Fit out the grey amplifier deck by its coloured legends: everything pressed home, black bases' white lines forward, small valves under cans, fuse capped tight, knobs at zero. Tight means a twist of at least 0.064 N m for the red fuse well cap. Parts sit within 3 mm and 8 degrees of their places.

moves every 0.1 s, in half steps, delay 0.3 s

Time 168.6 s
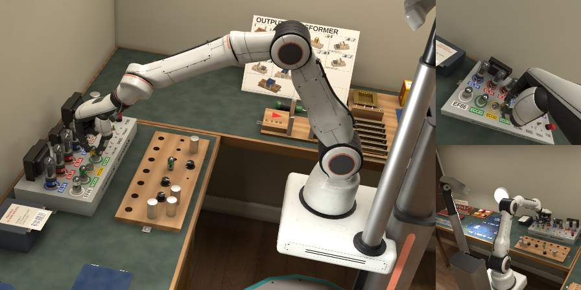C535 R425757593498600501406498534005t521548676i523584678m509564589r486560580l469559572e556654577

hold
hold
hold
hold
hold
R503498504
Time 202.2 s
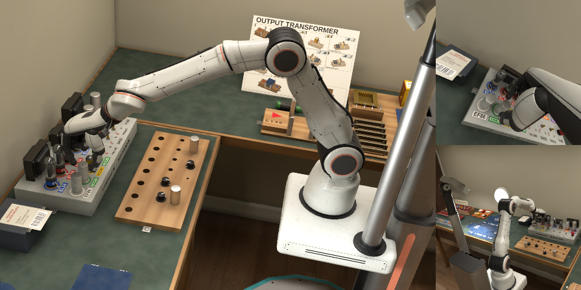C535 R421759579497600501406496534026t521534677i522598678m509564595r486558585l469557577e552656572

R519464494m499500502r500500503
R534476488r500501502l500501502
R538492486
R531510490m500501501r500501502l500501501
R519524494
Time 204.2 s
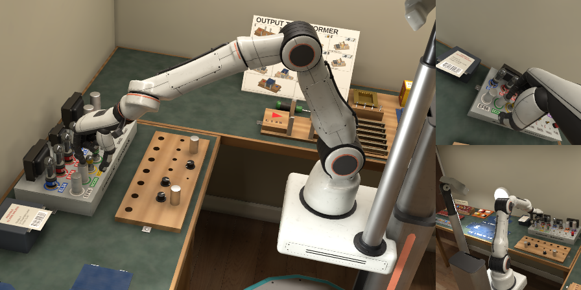C535 R429756576495600502406494534025t521534677i522599679m509562605r486557594l470555584e560651571

R566500552500498500500
R577508562500496500500
R581508566
R580508568498498498500
R581508566498498498500
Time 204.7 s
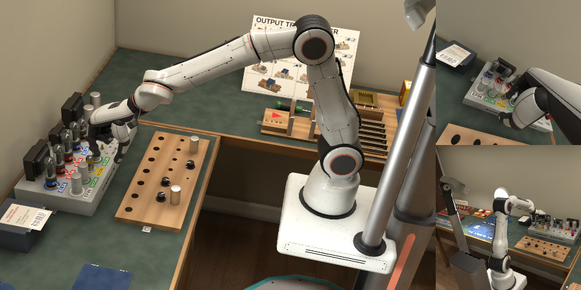C535 R440754585496600502406495533025t521534677i522599679m509562605r486557594l470555584e568647573

R583510566500498498500
R585510567500496498500
R582508568
R581508566500498498500
R581510566
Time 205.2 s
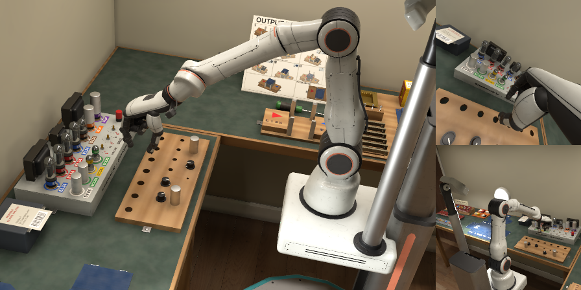C535 R462756604496600501405496530025t521534677i522599679m509562605r486557594l470555584e584643576

R582510568500496498500
R580510568
R579510566502496498500
R571510559
R564510552500498496500
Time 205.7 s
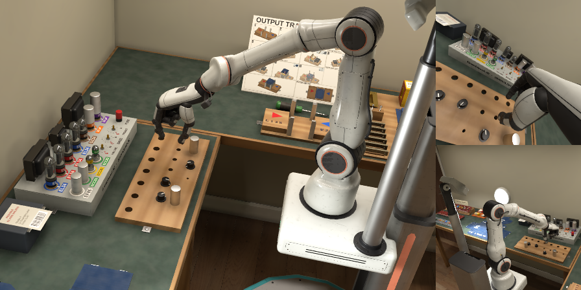C535 R485759622496600501404496528025t521534677i522599679m509562605r486557594l470555584e596641575

R544516538
R524522521500498498500
R509516507
hold
hold
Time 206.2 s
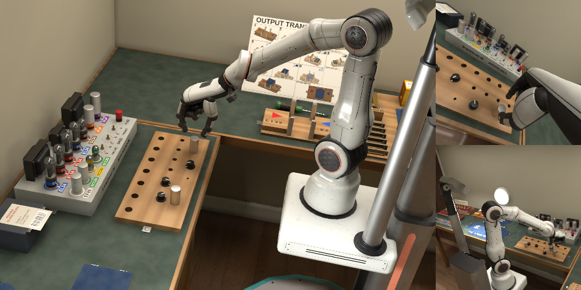C535 R501762636496600501404496526025t521534677i522599679m509562605r486557594l470555584e600640575

hold
hold
hold
R498500500
hold
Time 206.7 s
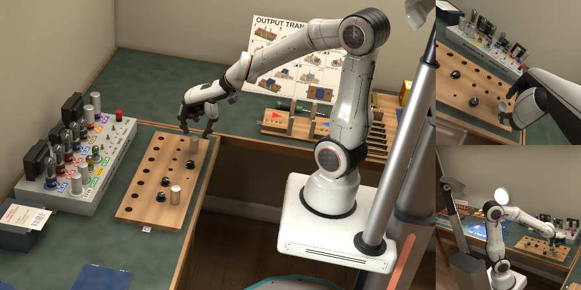C535 R502764637497600501403497526025t521534677i522599679m509562605r486557594l470555584e599641576

hold
hold
R500514498
R500530498
R500536500
R500530500
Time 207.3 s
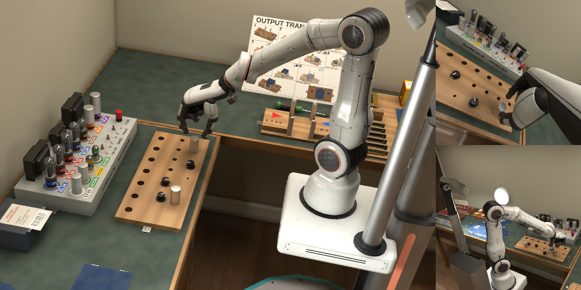C535 R501764637497600501403497526025t521534677i522599679m509562605r486557594l470555584e599641576

R502516498
R502504498
hold
hold
Rt500504500i499496500
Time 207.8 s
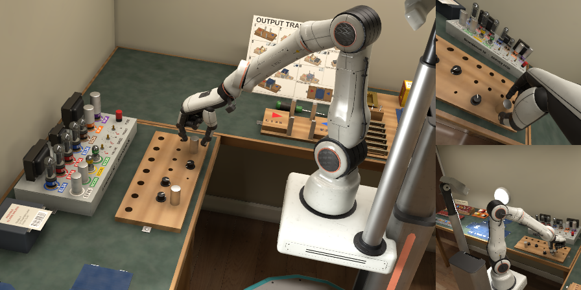C535 R501771636497600501403497526025t521534677i522599679m509562605r486557594l470555584e594641580

Rt500506500i499493500
Rt500506500i500493500
Rt500505500i501492500
Rt500505500i501492500
Rt500505500i501492500
Rt500505499i500494498
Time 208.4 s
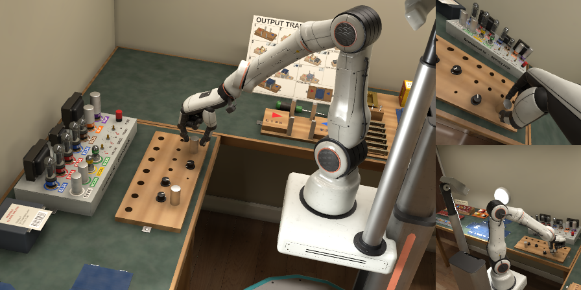C535 R501771636497600501403497526017t522540677i521593679m509562605r486557594l470555584e595641579

Rt501513496i501486495m500500496r500501497l501501497
Rt502522493i503479492r500500496l501501496
Rt503524492i504479492m500500495r500500496
R500496500t503525492i504478492m500500495r500500496l501501496
R492484497r500500496
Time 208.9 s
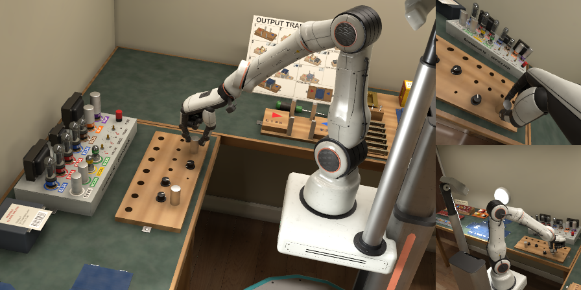C535 R501771636497600501403497526012t521542677i522587678m509562604r486557593l470556583e595641579

R483470490t502523493i503477492m500500496r500501496l500501497
R461468475500502498500m500500496r499501496l500500497
R436472462m500500496r499501496l500501497
R421474454500502500500m500500496r499501496l500501497
R415472451500504502500m500500496l500501497
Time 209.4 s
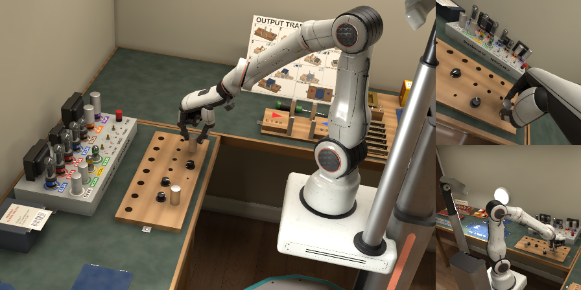C535 R498767635497600501403497526011t521543677i522587678m509563596r486557585l470558577e596641578

R413470449m500501496r500502498l500501498
R413470449500502502500
R413472449500504502500
R413472449r499502499
R413470449498502502500
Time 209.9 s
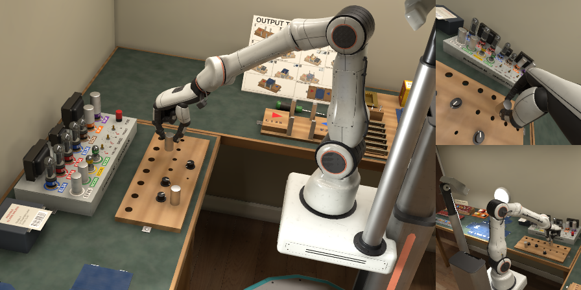C535 R478761623498600501404497528011t521543677i522587678m509563591r486559581l469559573e590641578

R415470449498504502500
R413472449
R415472449500502504500
R417472452500504504500
R417472452
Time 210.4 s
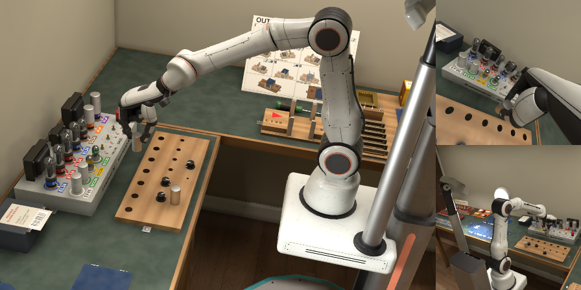C535 R454753609498600501405498531011t521543677i522587678m509564589r485561580l469560572e578644579

R425474457500502502500
R434478462
R457496475
R479512487
R494512497
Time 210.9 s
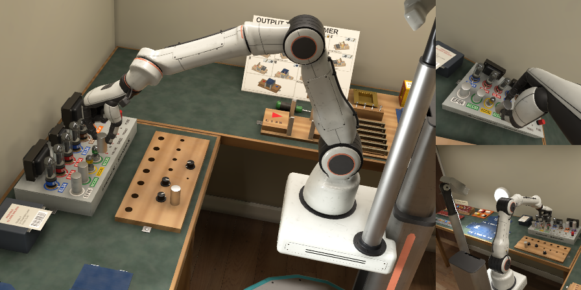C535 R430746595498600501406498533011t521543677i522587678m509564589r485561580l469559572e562650577

hold
R504498502500502502500
hold
hold
hold
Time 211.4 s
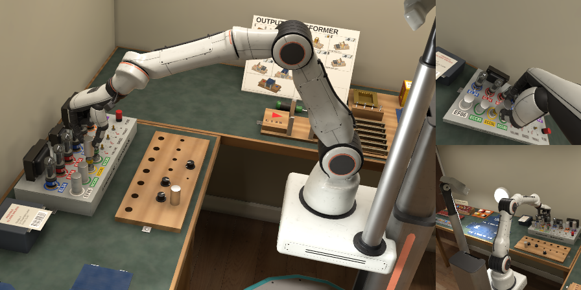C535 R423747591497600501406497533011t521543677i522587678m509564589r485561580l469559572e557653576

hold
R504496500
hold
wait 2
R502514502
R502528502498500500500
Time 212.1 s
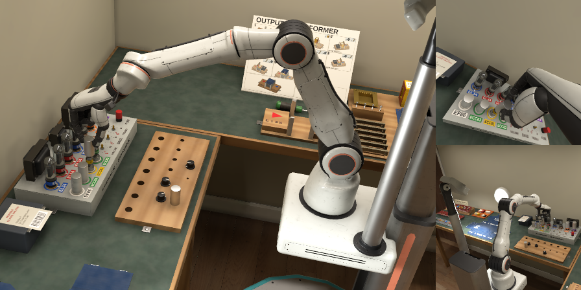C535 R424747592497600501406496534011t521543677i522587678m509564589r485561580l469559572e557653576

R502538502
R502536500
R504532500
R504522500
R502514500
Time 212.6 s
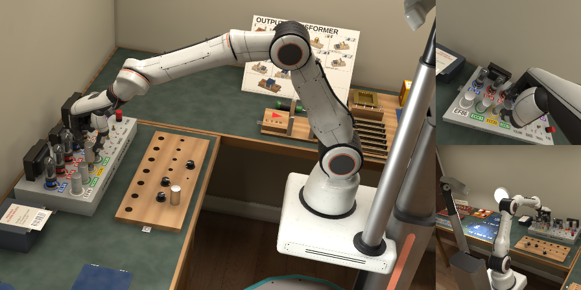C535 R423754592497600500406497534011t521543677i522587678m509564589r485561580l469559572e556654576

R502510500
R502506500t504524493i504478493
hold
hold
R504496500
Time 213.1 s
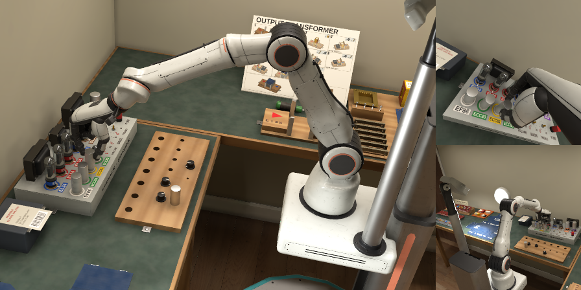C535 R424759592497600500406497534011t521543677i522587678m509564589r485561580l469559572e554655576

R504490500
R502494500
R500500502
R500506502
R500508500
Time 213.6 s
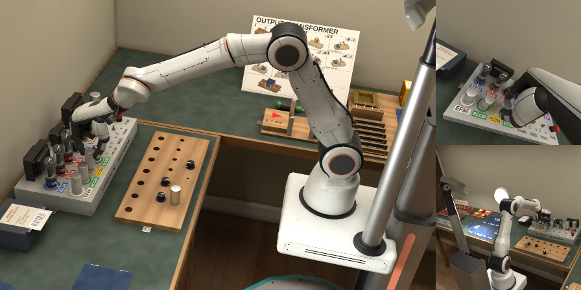C535 R424758592497600500406497534011t522543677i523587678m509564589r485561580l469559572e554655576

R502506500
hold
hold
Rt501512497i501488497
Rt500499500i500499500
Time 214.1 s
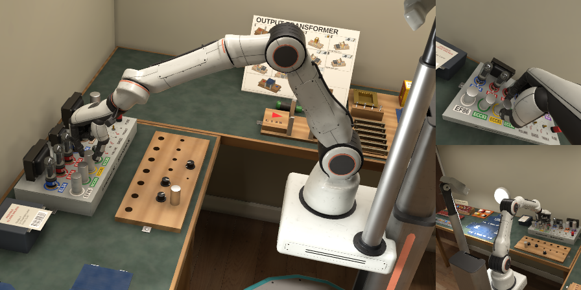C535 R423760592497600500406497534011t522543677i523587679m509564589r485561580l469559572e553656576

Ri500501500
Rt500499500i500501500
Rt500499500i500502500
Rt500498500i500502500
Rt500492500i499509499m500498504r500499502l501497503
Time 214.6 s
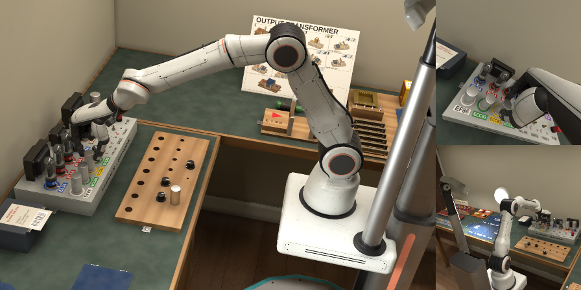C535 R423760592497600500406497534014t522541677i522589679m509564589r485561580l469559572e553656577

Rt500493500i499508499m500497506r500497509l500498504
Rt500497500m500499511r500499507l501498508
Ri500501500m500500509r500499504l501500505
R502490500m500500507r500500503l501500503
R504476500m500500503r500500503l500500502
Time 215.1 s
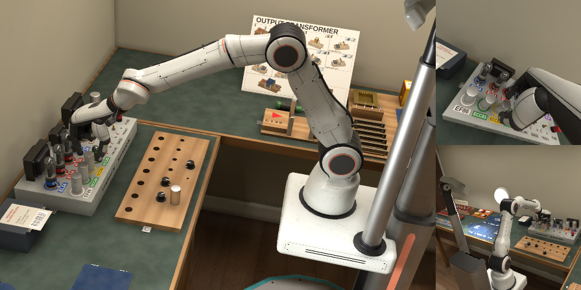C535 R423760592497600500406497534024t521534677i522598678m509561595r485558586l469557576e553656577

R512466497m500500503r500500503l500500502
R527466491r500500503l500500502
R536482488l501500502
R536502488r500499502
R525518491l501499501
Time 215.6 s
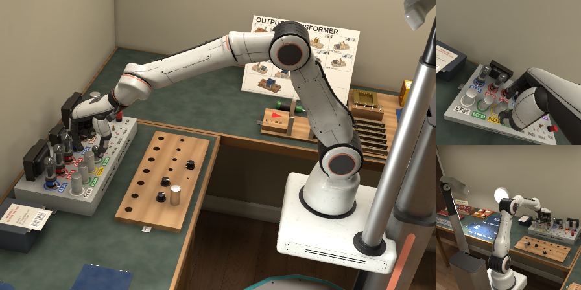C535 R425755591496600500406497534024t522535677i522599678m509561604r486558591l469557582e555654576

R513528495r500499501
R504530498l500499501
R506540501i499500500
R508544501
R510542499l501500500
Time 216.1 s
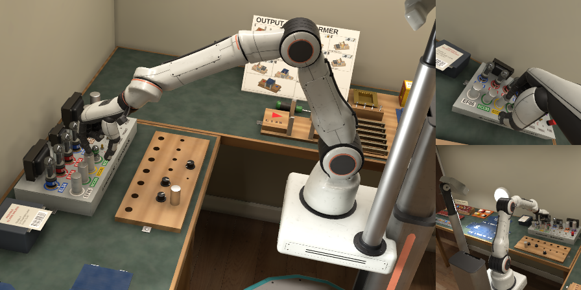C535 R430756589495600500406495534023t522535677i522598678m509561605r486557593l470556584e561651575

R510542497i500503502
Ri500503502
Ri500504502
R508536499i500504502
R508526499
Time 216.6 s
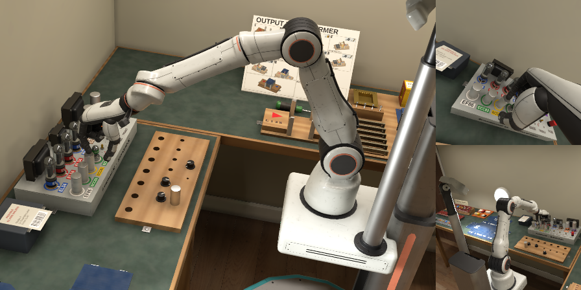C535 R430756589492600501406492534022t522535677i521596677m509561605r486557594l470555585e561651575

R508514499i500505502
R506498499
R510488497
R523482495498502496500
R544484487498506498500i500498500
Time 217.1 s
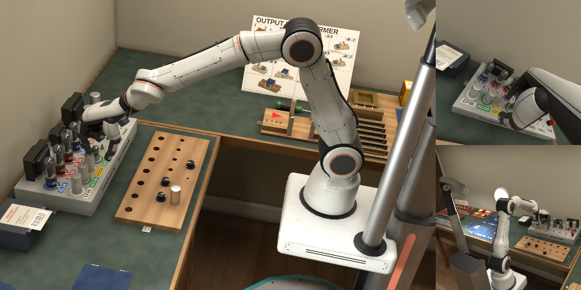C535 R431756589494600501406494534024t522535677i522599679m509561605r486557594l470555585e561651575

R571498478500512498500i500497499
R590510473500516500500
R602514470500518500500
R605516468500518498500
R605516468500516496500
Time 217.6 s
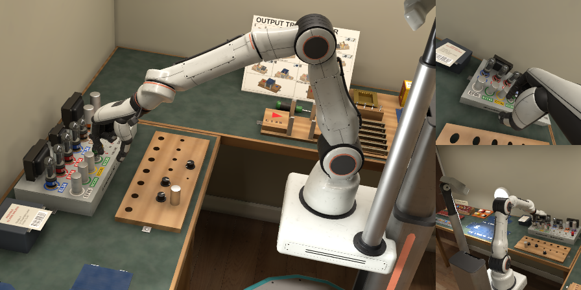C535 R443754585496600500409496540024t522535677i522599679m509561605r486557594l470555585e569647573

R604516470500516496500
R607516469500518496500
R600516470500518496500
R590514473500516496500
R569516480500512496500
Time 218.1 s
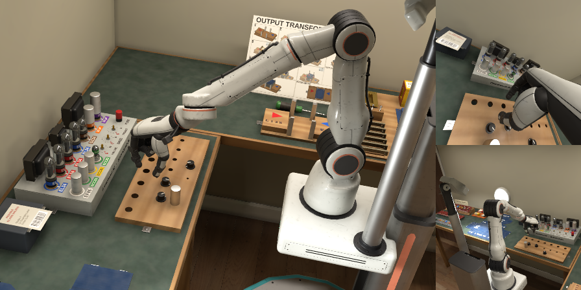C535 R471758576495600501417496555024t522535677i522598678m509561605r486557594l470555585e590641571

R544522487
R521520494498502496500
hold
R502502500
hold
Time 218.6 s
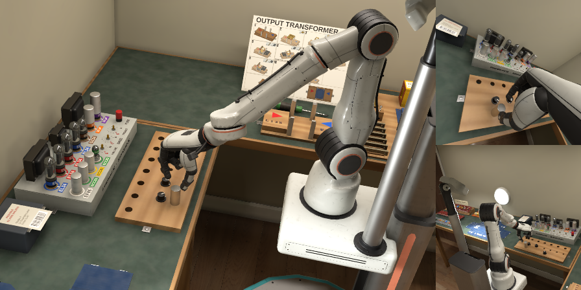C535 R490763571496600502423496564024t522535677i522598678m509561605r486557594l470555584e603640572

hold
hold
hold
R500500502
hold
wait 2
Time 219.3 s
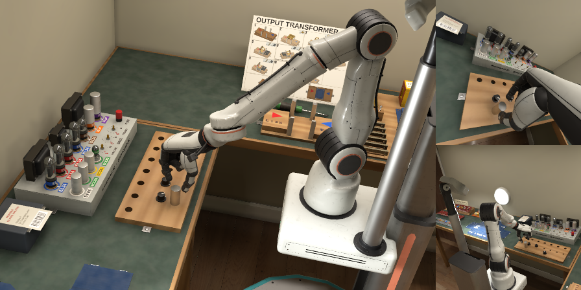C535 R490764570497600502423497564024t522535677i522598678m509561605r486557594l470555584e602640572

R500516500
R498532502
R498536502
R500528502
R502516500
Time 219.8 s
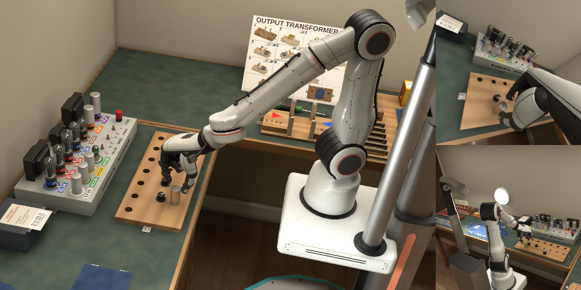C535 R489766570498600501423497564024t522535677i522598678m509561605r486557594l470555584e601640572

hold
hold
hold
Rt500503500i500496500
R500498500t500505500i500494500
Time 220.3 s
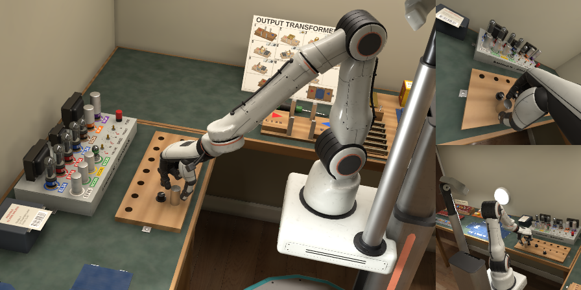C535 R489771570498600501423497564024t522535677i522598678m509561605r486557594l470555584e596641570

Rt500505500i500494500
Rt500505500i500494500
Rt500505500i500494500
Rt499504500i500494500
Rt500503499i500495499
Rt501511497i502488496m500501497r500500497l500500498
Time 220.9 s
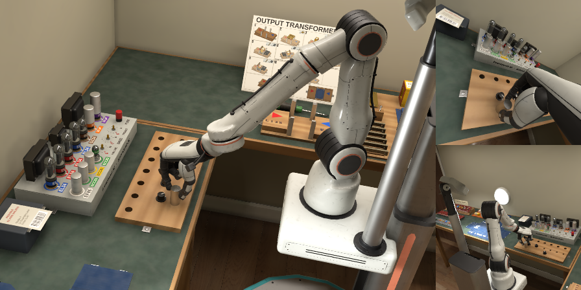C535 R489771570498600501423497564015t522541677i522592678m509561605r486557594l470555584e596641570

Rt502520494i503480493m500499495r500500496l501500496
R502496502t502523493i503479493m500500495r500500496
R500480502t502524493i503478493m500500495r500500496l501501496
R493464505m500500495r500501496l501501496
R472456517500496500500m500500496r500501496
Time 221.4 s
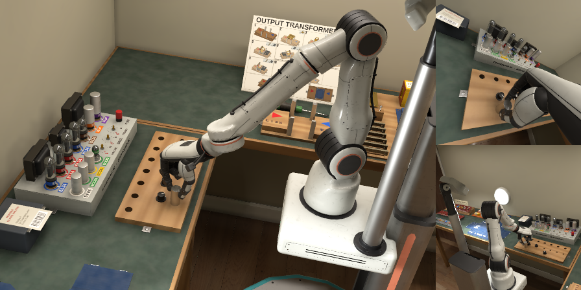C535 R489771570498600501423497564010t521543677i522587678m509561601r486557590l470556582e596641570

R450458530500492500500t503523493m500500496r500501496l500501497
R431462540500488500500m500500496r500501496l500501497
R420468545500486500500m500500496r500501496l500501497
R416472546500486500500m500501496l500501497
R418472546502488502500r499502498
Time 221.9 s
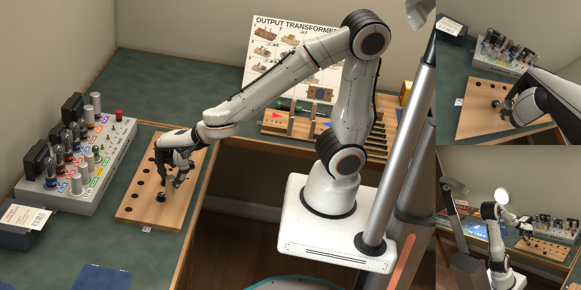C535 R483762574497600501421497562010t521543677i522587678m510562595r486558585l470557577e598641571

R416470548502488504500m499502498r499502498l500501499
R416470546500486502500
R416470548500486502500
R418472548502488504500
R416470548502488504500
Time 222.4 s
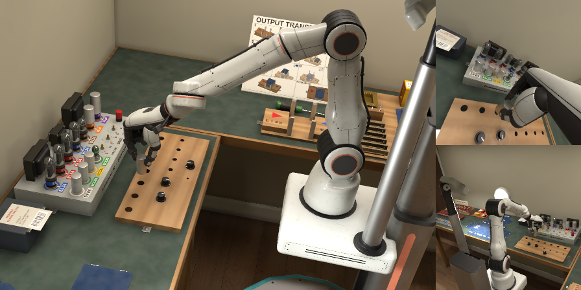C535 R460755586498600501414498551011t521543677i522587678m510563589r486560580l469559573e584642572

R418472546500486502500
R424474541500488502500
R437480535500490504500
R459496523502494504500
R480514512
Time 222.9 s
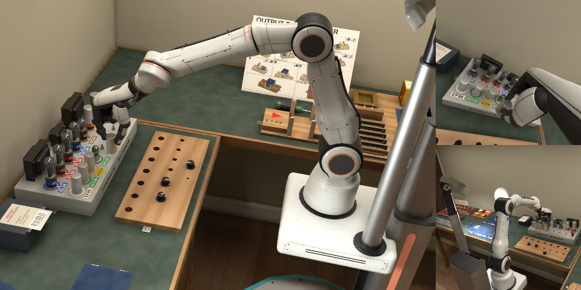C535 R436747599499600501408498539011t521543677i522587678m509564589r486560580l469559572e566648577

R496514503500500502500
hold
hold
hold
hold
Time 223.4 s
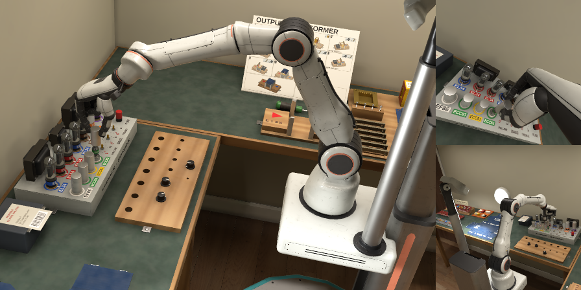C535 R426747605498600501406498534011t521543677i522587678m509564589r486560580l469559572e558653580

hold
R502498498
hold
hold
hold
R500510498500498502500
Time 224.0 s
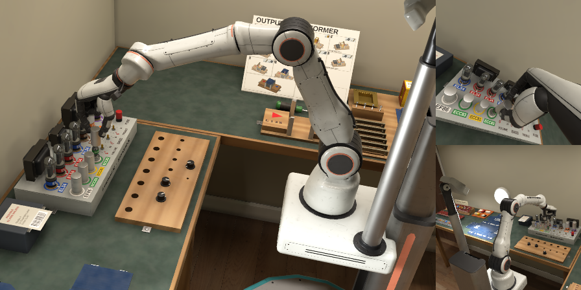C535 R426747604498600501406497534011t521543677i522587678m509564589r486560580l469559572e558653580

R498524498
R500538500
R502540500
R504532500
R504524500
R502516500
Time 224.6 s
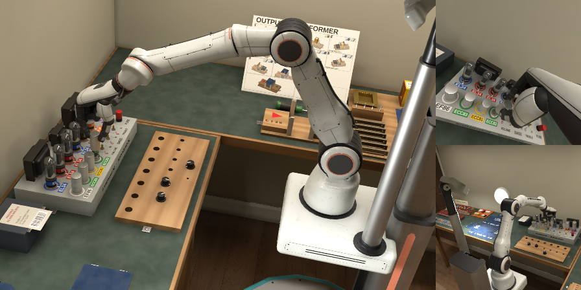C535 R425752604497600501406497534011t521543677i522587678m509564589r486560580l469559572e556654580

R502514500
hold
R502500500
hold
hold
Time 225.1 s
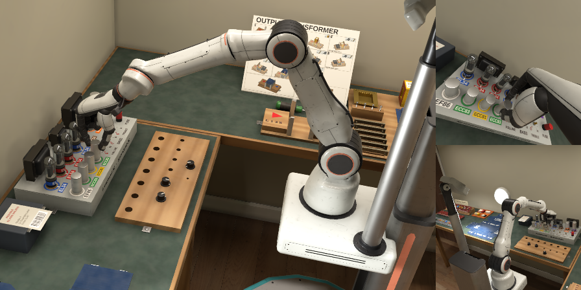C535 R425759604497600501406497534011t521543677i522587678m509564589r486560580l469559572e554655581

Rt502512497i502489497
Rt500501500i500499500
Rt500499500i500501500
Rt500498500i500501500
Rt500498500i500501500
Rt500498500i499502500
Rt500493499i499509499m500498506r500500504l501498503
Rm500499506r500498505l501496505
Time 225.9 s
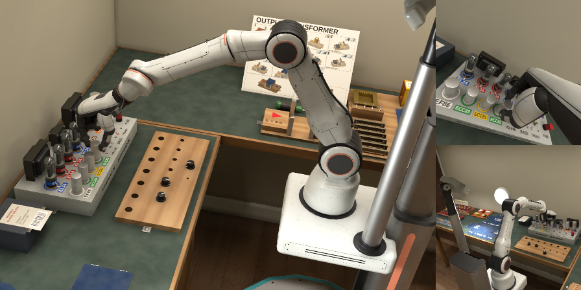C535 R425760604497600501406497534015t521541677i522590679m509564589r486560580l469559572e554655581

Rt500497500i500505500m500499511r501496506l500499506
Ri500501500m500500506r500498508l500499504
R502490500m500501505
R504474500m500500503r500501505l501500502
R512466497m500500503r500500503l501500502
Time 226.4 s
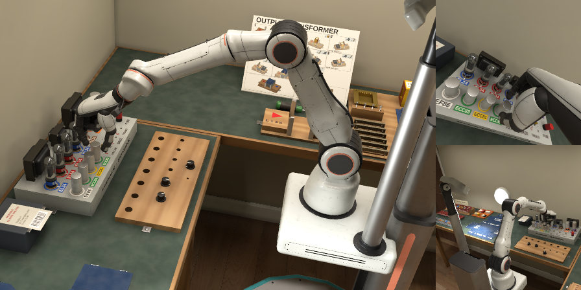C535 R425760604497600501406497534025t521534676i521599678m509562596r486557585l469556577e554655581

R527468493m500500503r500500502l501500502
R538484488m500500503l500500502
R538500488l500500503
R527518493m500500502
R510528497
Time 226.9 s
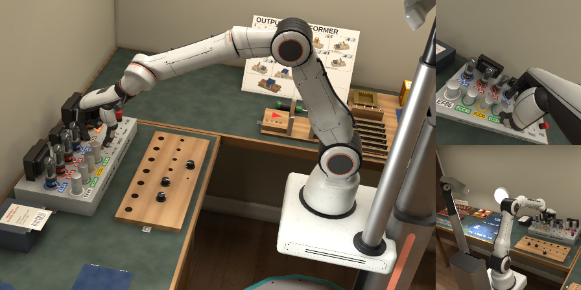C535 R428754603497600501406497534024t521535677i521599678m509562603r486557593l470556581e558653580

R502530500
R506540501
R508544501i500501501
R508542497
Ri500504502
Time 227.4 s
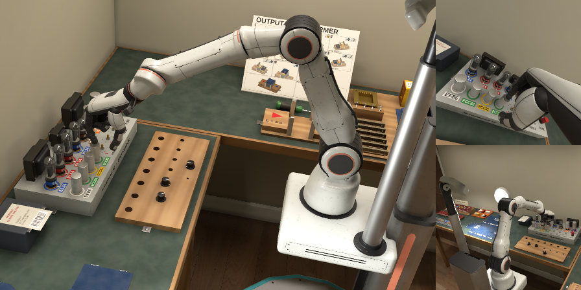C535 R432756602494600501406494533024t521535677i521597677m509562605r486557593l469556584e562651579

Ri500505502
hold
R508536497t500501500i500504502
R508526497t501509498i501496500m500500498r500500499l501500499
R506514497t501520496i502485497m500500495r500500496l501500496
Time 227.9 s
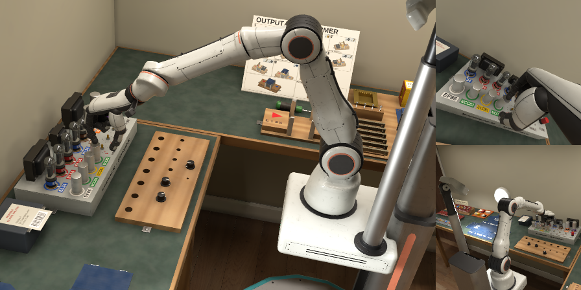C535 R432756602492600502406492533023t521535677i521595677m509562605r486557593l469556584e562651579

R506498499t502528492i504473492r500500496
R512488497497498494500t502520494i504476493m500500495r500500496l501501496
R517478496498494498500t499482504i498515504m499500503r500500503l500500503
R531486494500486498500i497520506m499499505r500500503l500500502
R549504492500478500500r500500503l500500503
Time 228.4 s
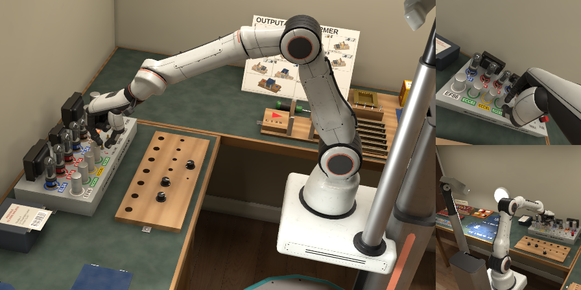C535 R433756602496600501406495534000t523559671i524577672m509562600r486557590l470556581e562651579

R560514491500472500500m500500502r500501502l500499502
R562516489500472500500
R560516489498472500500
R560516489498472500500
R560516489498474500500
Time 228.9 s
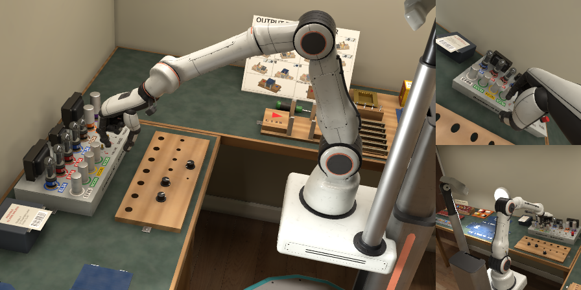C535 R445756599496600501401495516020t521537676i522596678m509561605r486557593l470556584e570647579

R562516489498472500500
R566518488498470500500
R570520488498468500500
R574522487500466500500
R570524486500466500500
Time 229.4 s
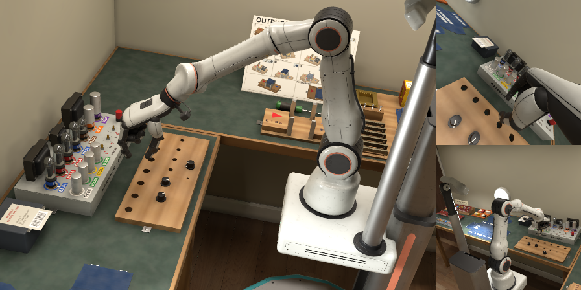C535 R461761596495600500401495489021t521536676i522596678m509561605r486557594l470555584e580644579

R562530489498470500500
R547536492498478500500
R527536495498488498500
R512532499
R504516500
